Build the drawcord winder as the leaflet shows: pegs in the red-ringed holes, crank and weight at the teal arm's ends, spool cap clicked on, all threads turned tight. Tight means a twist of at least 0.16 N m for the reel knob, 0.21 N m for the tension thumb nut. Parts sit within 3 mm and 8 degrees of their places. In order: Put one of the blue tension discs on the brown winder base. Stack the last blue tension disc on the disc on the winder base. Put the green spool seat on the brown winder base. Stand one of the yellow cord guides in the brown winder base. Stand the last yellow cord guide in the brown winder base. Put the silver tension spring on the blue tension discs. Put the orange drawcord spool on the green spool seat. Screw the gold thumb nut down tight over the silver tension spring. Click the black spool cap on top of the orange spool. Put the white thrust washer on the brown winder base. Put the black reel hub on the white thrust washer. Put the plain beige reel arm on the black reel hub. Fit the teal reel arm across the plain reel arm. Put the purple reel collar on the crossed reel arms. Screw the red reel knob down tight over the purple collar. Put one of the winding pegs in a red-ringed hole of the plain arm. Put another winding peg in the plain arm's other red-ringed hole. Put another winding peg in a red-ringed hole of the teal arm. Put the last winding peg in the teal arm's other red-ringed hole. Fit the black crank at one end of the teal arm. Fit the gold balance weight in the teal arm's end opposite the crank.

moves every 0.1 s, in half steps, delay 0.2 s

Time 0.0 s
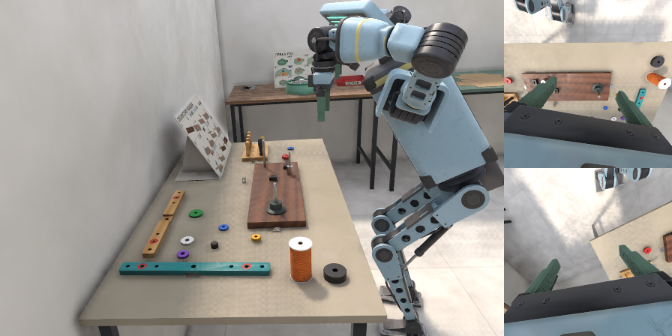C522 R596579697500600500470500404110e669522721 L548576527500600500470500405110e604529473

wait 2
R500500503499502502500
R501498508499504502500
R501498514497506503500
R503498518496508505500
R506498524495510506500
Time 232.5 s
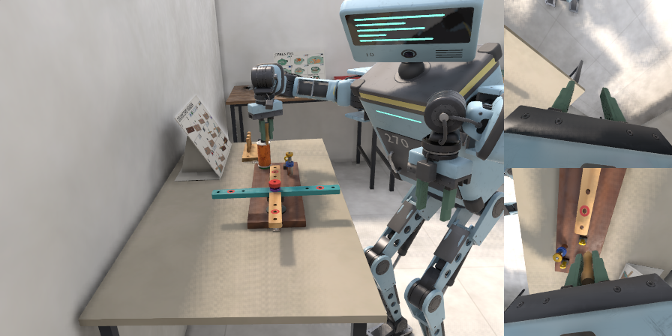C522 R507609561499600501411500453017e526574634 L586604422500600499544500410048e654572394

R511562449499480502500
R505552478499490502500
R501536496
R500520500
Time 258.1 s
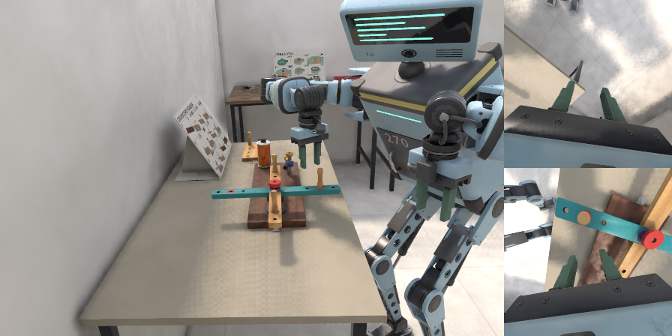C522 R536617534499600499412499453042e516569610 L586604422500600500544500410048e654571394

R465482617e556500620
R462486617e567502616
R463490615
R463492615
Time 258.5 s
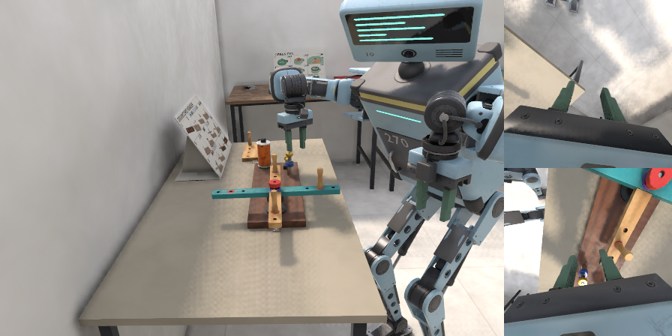C522 R528612560500600500412500453042e528570637 L586604422500600500544500410048e654571394

R462494617
R462496617
R465500617
R463502615
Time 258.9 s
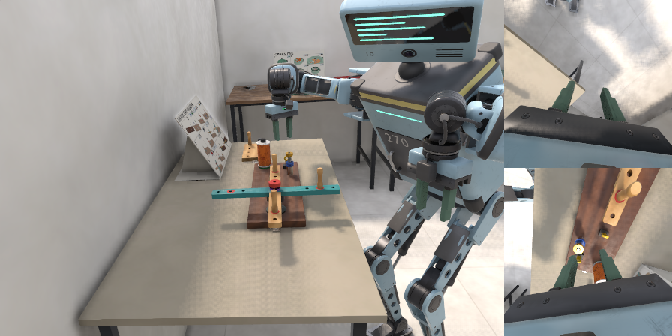C522 R519611585500600500412500453042e546574657 L586604422500600500544500410048e654571394

R463506615
R463508615
R462510617e553510524 Le498500499
R462512617e544510519
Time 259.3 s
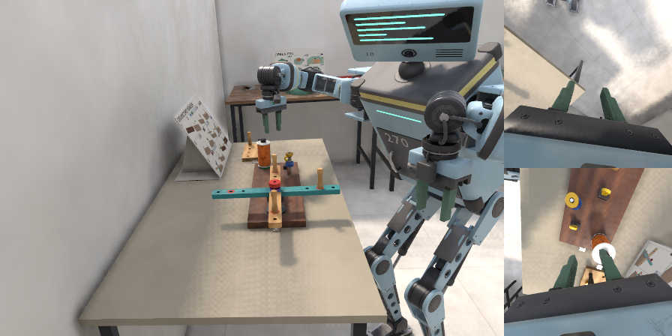C522 R510612611501600500412501453042e562575666 L586604422500600500544500410048e654571394

R463516615e534510515
R462520614
R462526614
R463530613502500501500
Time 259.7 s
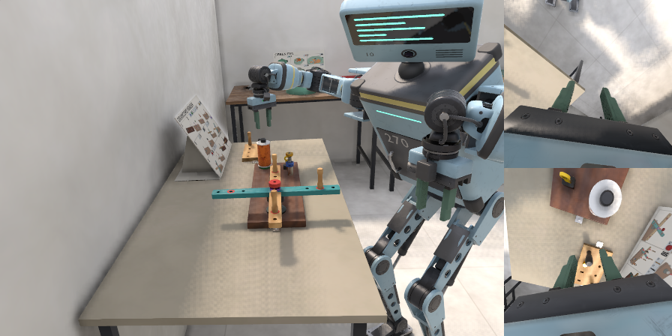C522 R501615637501600500412501453042e570577670 L586604422500600499544500410048e655571394

R463536610
R464544608
R464552603
R466564597
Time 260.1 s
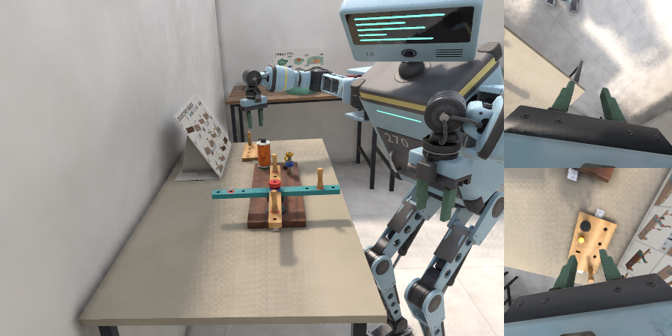C522 R493623661502600500412501453042e570576670 L586604422500600500544500410048e655571394

R470578582
R477586559503500503500
R485578534
R491560514
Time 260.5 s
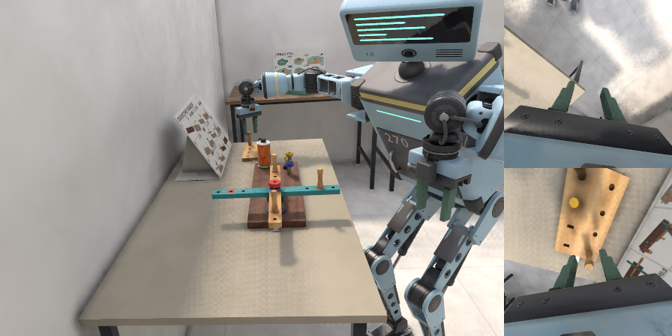C522 R487640679502600500412502453042e563576667 L586604422500600499544500410048e655571394

R494538500
R498520499
R498510499
hold
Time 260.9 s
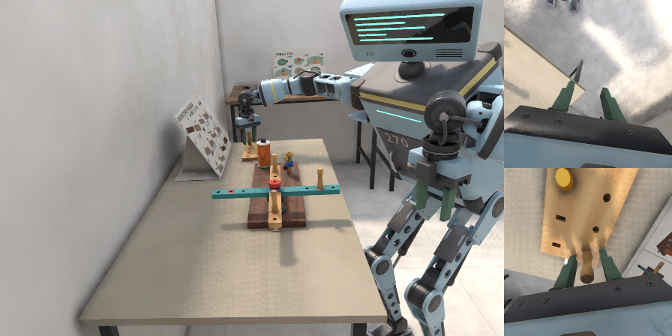C522 R486649681501600501412501453042e560577666 L586604422500600499544500410048e655571394

hold
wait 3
R500498500
hold
hold
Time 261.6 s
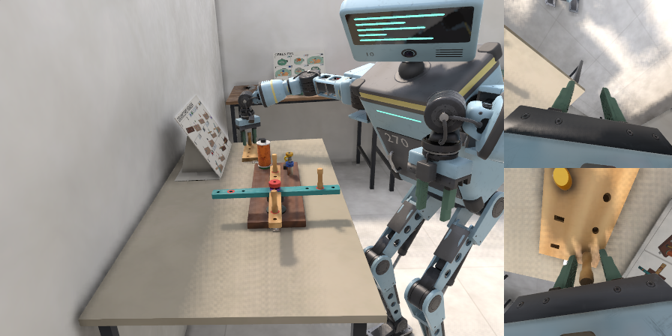C522 R486649681501600501412501453042e560577666 L586604422500600499544500410048e655571394

hold
R500500500500500500460
R500500500500500500460
R500500500500500500460
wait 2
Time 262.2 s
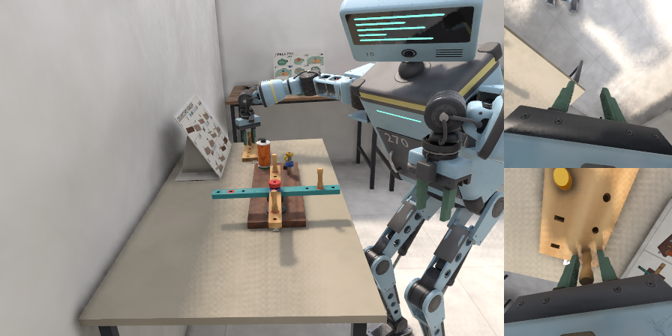C522 R486649681501600501412501453020e560577666 L586604422500600499544500410048e654571394

hold
R498488499
R500466500
R501450490e515502507 Le498500499
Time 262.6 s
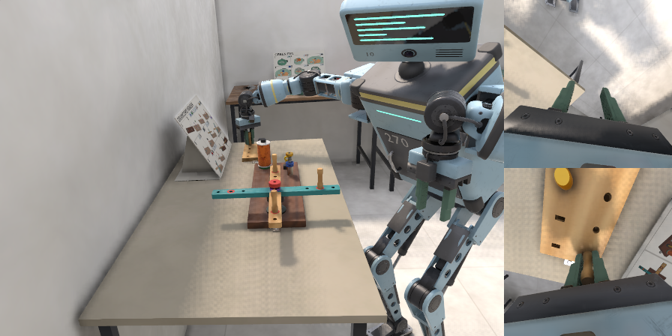C522 R486648681502600501412502453017e560577666 L586604422500600499544500410048e655571394

R499448476499498502500
R496450449500496500500
R491454417500496500500
R490458397498494499500
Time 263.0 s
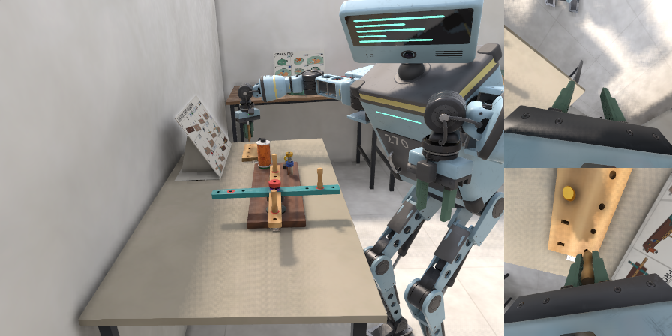C522 R486637675500600501412501452017e563577667 L586604422500600499544500410048e654571394

R489462389498492499500
R489468386498492499500
R489472386498494499500
R487474385498494499500
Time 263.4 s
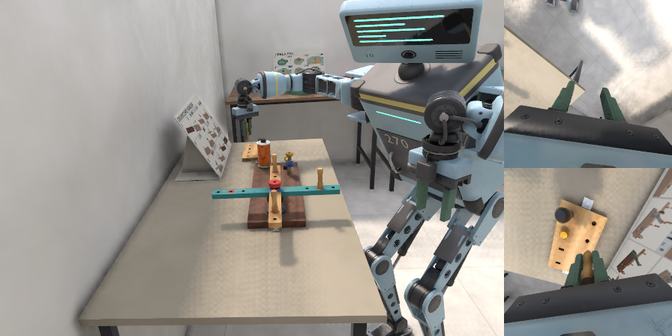C522 R484629651500600501415501447017e561576666 L586604422500600499544500410048e654571394

R488478383500492500500
R488480383500492500500e451496472
R487480385498494499500
R487480385498494499500
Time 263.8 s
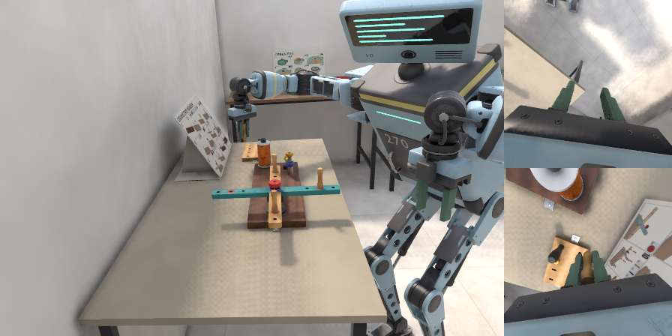C522 R482623626500600501418501443017e551576661 L586604422500600499544500410048e655570394

R488484383500492500500
R488482383500492500500
R488484383500492500500
R488486383500494500500e442470438
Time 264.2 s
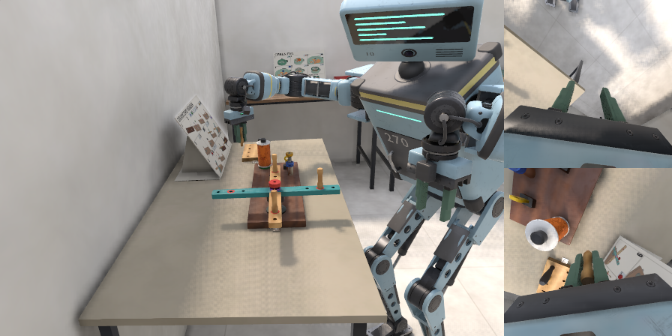C522 R480619600500600501421501439017e538577650 L586604422500600499544500410048e655570394

R488488383500494500500e447462435
R487486382499492502500
R487492382500492500500
R487492382498494499500
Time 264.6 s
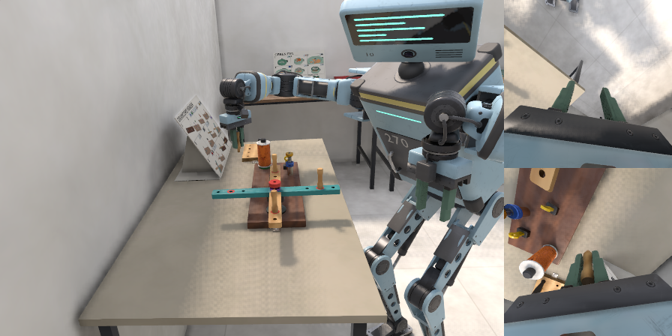C522 R478616574500600502424501434017e526572634 L586604422500600499544500410048e655571394

R488494383499494502500
R488496383499492502500
R488500383499492502500
R488504383499492502500
